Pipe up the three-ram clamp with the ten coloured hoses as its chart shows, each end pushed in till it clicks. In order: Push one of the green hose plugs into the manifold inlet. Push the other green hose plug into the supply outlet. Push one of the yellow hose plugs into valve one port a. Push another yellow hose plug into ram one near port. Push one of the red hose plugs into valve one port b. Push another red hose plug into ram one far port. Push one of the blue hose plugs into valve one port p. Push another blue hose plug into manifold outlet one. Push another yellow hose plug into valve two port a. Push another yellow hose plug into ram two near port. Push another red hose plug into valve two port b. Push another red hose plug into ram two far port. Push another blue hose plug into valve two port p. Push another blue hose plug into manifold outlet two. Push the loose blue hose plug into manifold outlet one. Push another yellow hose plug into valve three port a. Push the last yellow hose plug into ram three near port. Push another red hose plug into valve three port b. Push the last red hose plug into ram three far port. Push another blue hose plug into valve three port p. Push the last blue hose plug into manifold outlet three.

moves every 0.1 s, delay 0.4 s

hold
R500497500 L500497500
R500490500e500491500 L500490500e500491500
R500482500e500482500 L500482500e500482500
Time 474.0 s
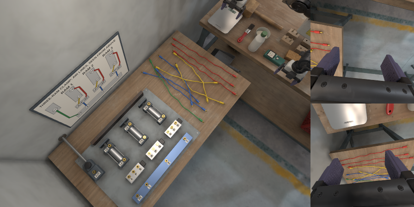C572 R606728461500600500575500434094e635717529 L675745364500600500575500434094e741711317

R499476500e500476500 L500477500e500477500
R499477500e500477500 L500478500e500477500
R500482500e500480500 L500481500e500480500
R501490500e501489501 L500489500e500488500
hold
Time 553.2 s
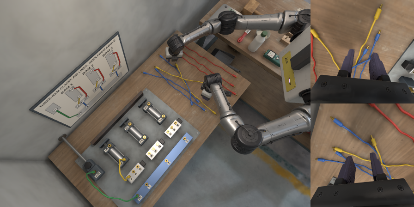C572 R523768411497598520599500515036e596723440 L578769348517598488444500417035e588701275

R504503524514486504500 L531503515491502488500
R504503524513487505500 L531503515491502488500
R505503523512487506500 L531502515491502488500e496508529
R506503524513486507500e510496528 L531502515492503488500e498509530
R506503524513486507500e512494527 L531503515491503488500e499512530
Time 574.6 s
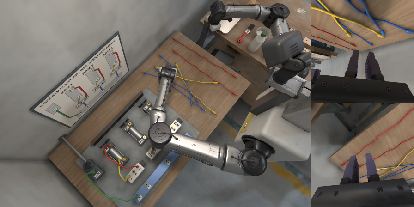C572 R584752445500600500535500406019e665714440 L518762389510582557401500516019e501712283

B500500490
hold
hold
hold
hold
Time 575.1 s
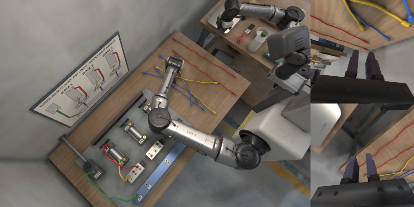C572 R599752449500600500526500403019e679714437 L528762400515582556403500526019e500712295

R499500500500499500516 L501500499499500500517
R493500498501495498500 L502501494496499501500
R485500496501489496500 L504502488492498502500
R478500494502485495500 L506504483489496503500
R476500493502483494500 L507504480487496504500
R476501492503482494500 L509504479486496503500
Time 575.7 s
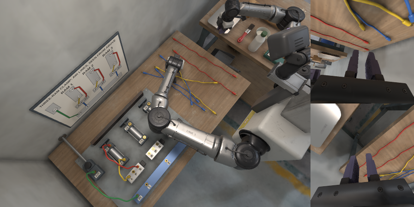C572 R598752449500600500527500404019e678714437 L528762399515582555403500525019e500712296

R476501493504483494500 L509504479485496503500
R475501493504483495500 L509505479485496503500
R474501493504482495500 L509504480485496503500
R474501492504482495500 L508504480485495502500
R475501491505482495500e483499498 L509504480486496502500e505490508
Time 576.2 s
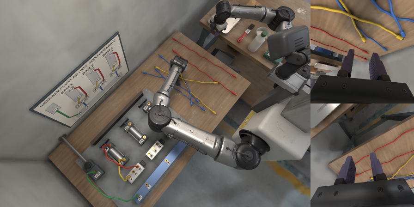C572 R587753445509599506553500415035e662715438 L531764390507593537402500519036e501707297

R475501492506482496500e472496497 L509504480485496502500
R474501492506483496500 L509503480485496501500
R473501492505483496500 L508503480485495501500
R474501491505482497500 L509503480486496501500
R474501491506482497500 L509504480485496501500
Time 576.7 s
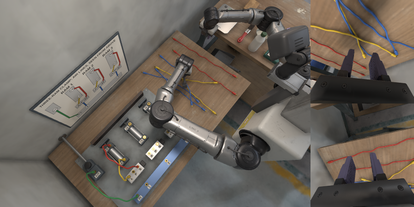C572 R574753441514597518577500437035e647714437 L536767379501599512401500511036e503702302

R475502491507482497500 L509504481485496501500
R474501491507483498500 L509503481485496500500
R474502491506483499500 L509503481485496500500
R474502490506482499500 L509503481485496500500
R474502490507482499500 L509503481486496500500e504501506
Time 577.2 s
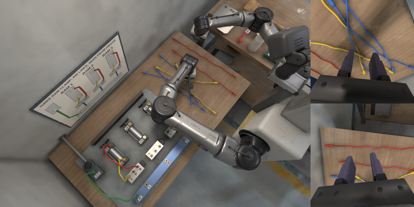C572 R560754436513594532593500464035e634713434 L541768368499599485400500503036e505701306

R474501490507482500500 L509503481486495499500e504502507
R474502490507482500500 L508502481485495499500
R475503490506482501500 L508503482485496499500
R475502489506482501500 L509502482485496499500
R475503489506483502500 L509503482485496499500
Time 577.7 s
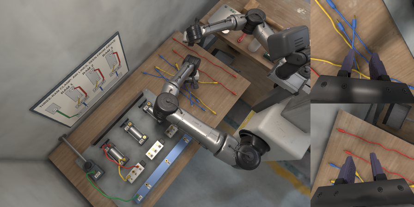C572 R545755431501588547600500499035e624712430 L546770358502590458400500495036e507702309

R474504489507483502500 L508504481486496498500
R475505489507482502500 L508506481486496498500
R475506488506482503500 L508508482486496498500
R476509489506482503500 L508512483486496498500
R476512489506482503500 L507515485487496498500
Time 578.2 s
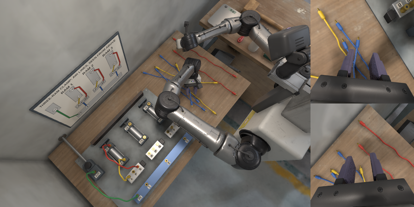C572 R533756426485583554596500527035e617712427 L550771349508577437401500488036e509707311

R478519490505484504500 L506517489491497498500
R481525491503487504500 L503518493494498499500
R489519494502492502500 L501512497
hold
hold
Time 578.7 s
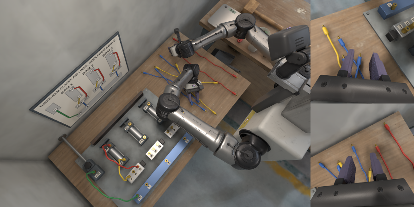C572 R520761420464575555582499557035e612715424 L554777340516560422402500481036e510716312

hold
L499504500500503500483e503498505
Re500496501 L498509500500505500500
L498513501500506500500
L498515501500505500500
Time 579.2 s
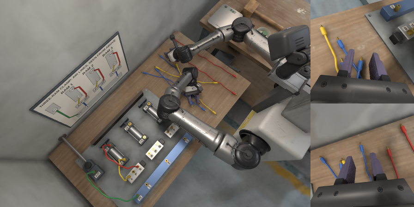C572 R516767418456573553577500564035e611718423 L555781339517557420402500479036e511718312

L498514500
L499511499
L500509500
L500508500
hold
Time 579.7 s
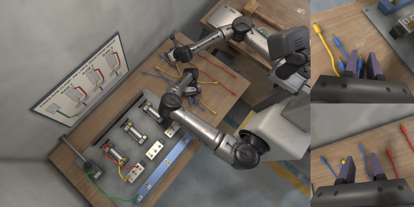C572 R516767418456573552577500564035e611717423 L554787339511557418401500487019e514721315

L501506500501500501481
hold
hold
hold
hold
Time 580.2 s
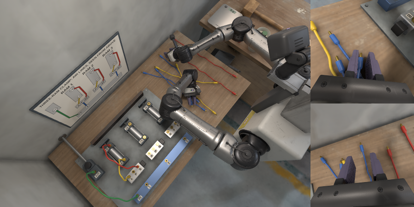C572 R516767418456573552577500564035e611717423 L553789339511556418401501488019e514723315

hold
hold
hold
hold
hold
hold
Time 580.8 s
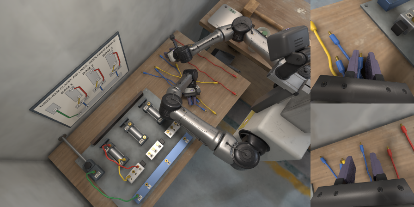C572 R516767418456573552577500564035e611717423 L554789339511556418401502488012e514723315

hold
L501494503501496502500
L507482506501492502500
L514478511501487502500
L519483514500484500500
L521490514499482500500
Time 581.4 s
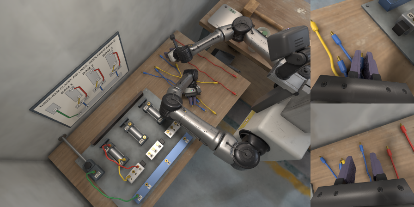C572 R516767418456573552577500564035e611717423 L554788340512557418401501486011e514722315

L521494514500482500500e501500501
L520496515500482500500e501502500
L520498515500482500500e501503500
L521500515500481499500
L521501515500482499500
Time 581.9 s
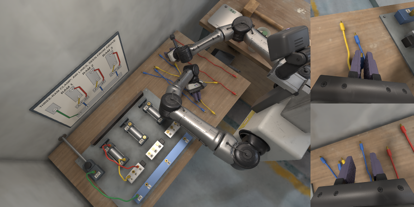C572 R516767418456573552577500564035e611717423 L565781347535557426410499457011e514720315

L520503515500482500500
L520507515500482500500
L518512513500484500500
L515515511501487500500
L510517507501491500500
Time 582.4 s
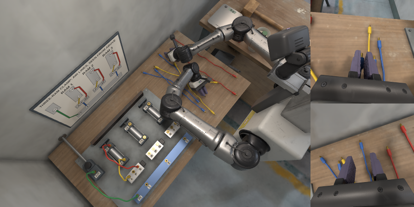C572 R516767418456573552577500564035e611717423 L574781354555557439426500432011e514723315

L505516504500495500511
L501510501e502502501
L500503500e501499502
hold
hold
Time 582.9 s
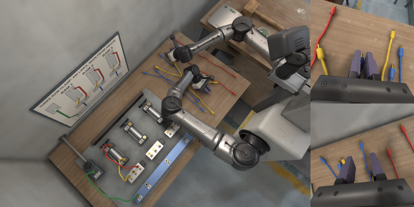C572 R516767418456573552577500564035e611717423 L581788359567557452442500419011e516730314

hold
L500498500500500500506
L500490500
L500482500
L499485500
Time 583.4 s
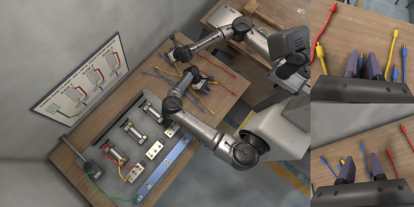C572 R516767418456573552577500564035e611717423 L581789359567557452442500419027e516730314

hold
L500499500500500500500
hold
R500499500 L500498499500500500507
R497494498 L497489490500501500500
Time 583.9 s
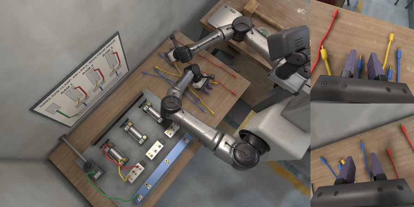C572 R516767418456573552577500564035e611717423 L581784359567557452442500419028e515727314

R494489496500499500500 L494479479500503500500
R489484493 L491472469500504500500e480478481
R486484491500499500500 L489471464500505500500e479475478
R484492490500499500500 L488477459500506500500
R484504490500498500500 L488488456500506500500
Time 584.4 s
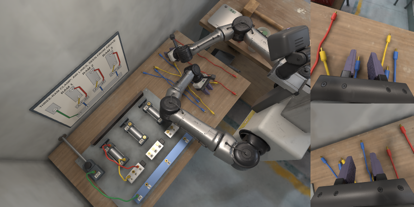C572 R515764417456573552576500564035e610715422 L580779355566557451440500420033e511724311

R488516491 L490506458499506500500
R493523494 L491522464499505499500
R497525498 L495528478500503499500
R499521499 L498525490500502500500
R499513500 L499516498
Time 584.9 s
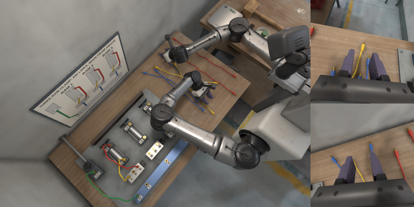C572 R508763412455573551575500566035e604715418 L574771334560558445433500426035e501716297

hold
hold
hold
L500509502500499500484
L500518503e504508505
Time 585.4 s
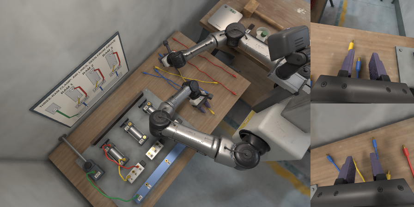C572 R507772412455573551575500566035e602720415 L573781328559557443430500428035e501722294

L501520503
L500515501
L500512500
R500500500 L500509500
L500505500
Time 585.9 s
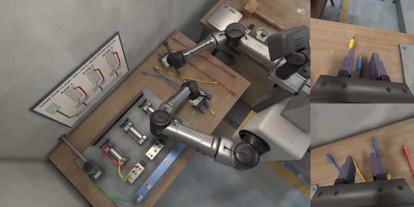C572 R507772412455573551575500566035e602720416 L573787329559557443431500428033e502725295

hold
L500502500500500500481
hold
hold
hold
L500502500
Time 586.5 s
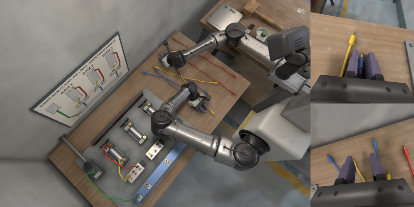C572 R507772412455573551575500566035e602720416 L573790329559557443431500428019e503727296

hold
hold
hold
R497501492502500502500 L501499499504500504500
R494503484505500504500 L503495498507500507500
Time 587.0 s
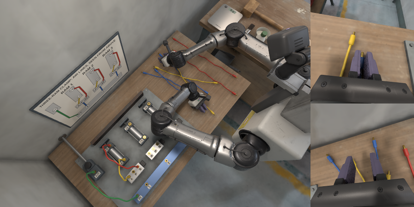C572 R507772412455573551575500566035e602720416 L573790329560557443431500428011e503727296

R491508476506500506500 L504493496509500509500
R490512474507500506500 L505493494510500510500
R491516476507500506500 L506495493511500511500
R492516480506500505500 L507496493511500511500
R494515485504500504500 L507498494510499510500e499481504
R496511490503500503500 L507498495509499509500
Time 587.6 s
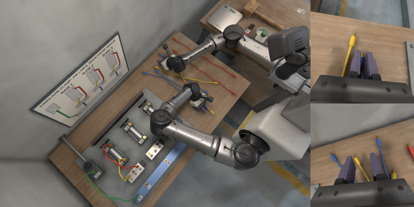C572 R504774405450567556575500566035e598724411 L574788328553568449431500428011e501721295

R498506495 L504499497
L501499499502500502500
R500500500 L500500500
hold
hold
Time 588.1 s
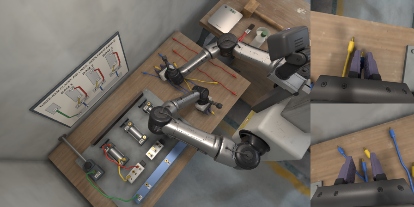C572 R501781396446558561575500566035e594729405 L577787325539584463431500427011e501713297

hold
R500504501499497499484
R500508502498495498500
R500513503497494497500
R500515502497494497500
R500515501498496498500
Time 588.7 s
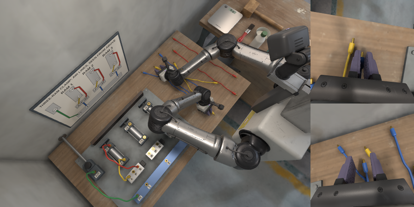C572 R501782396445559559573500568035e595729405 L578787325539585464431500427011e501713297

R500513500
R500510500
R500508500
hold
hold
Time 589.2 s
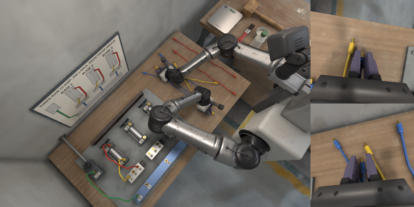C572 R501789397443563553568500573019e596732406 L578787325539585464431500427011e501713297

R500502500500500499481
hold
hold
hold
R501502501500500500500
hold
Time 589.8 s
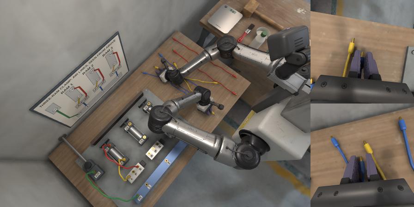C572 R501790397443563554568499573019e596733405 L578787325539585464431500427011e501713297

hold
L500500500
hold
hold
hold
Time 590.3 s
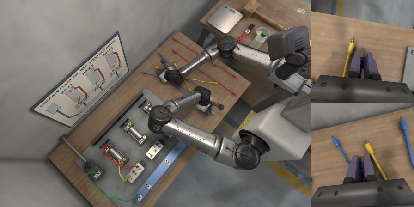C572 R500790397443562553568500573012e596733405 L577787325539585464431500427011e501713297

R502493501496501495500 L500496500502501502500
R503484500491502491500 L500491501504501504500
R502475499488504489500 L499487502506500506500
R502473497488506488500 L497485502507500507500
R503474495488508488500 L496485502507501508500
R504477495488511489500 L495485503507502508500
R505480496488513490500e491486494 L494485505507503507500
R506482495489514492500e492488494 L493486506508503507500
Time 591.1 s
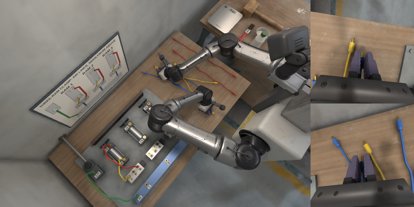C572 R501783397454575547571500570012e595726407 L577783325533589469431500428011e501706297

R506484495490515494500e492492494 L491487507508503507500
R506487495490516494500e494494494 L489487508508504507500
R506489495491516495500 L487488509507505507500
R506489495492517496500 L484490510507505507500
R507491496492518497500 L482492513507506506500
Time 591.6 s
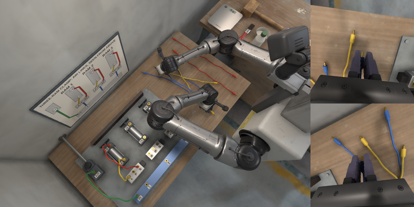C572 R504771394479591535586500551012e591720404 L573775328518597482428500431011e501696298

R507492496492518498500 L480493514506507505500
R507493495493518499500 L479494515506508505500e499488493
R508493495492517499500 L477495516506508504500e499489492
R508494495492517499500 L476496517506509504500
R508494496492518499500 L475497517506509504500
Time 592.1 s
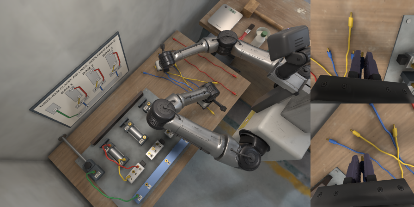C572 R508766392494597524598500522012e589719402 L565769334505600493421500439011e501688295

R508495495492518500500 L475498517506509503500
R508495496491517501500 L475498517506508503500
R508495495491517502500 L476498516506508503500
R508495495491517502500 L477497516507508503500
R509496495491517502500 L476497516507508503500e497497490
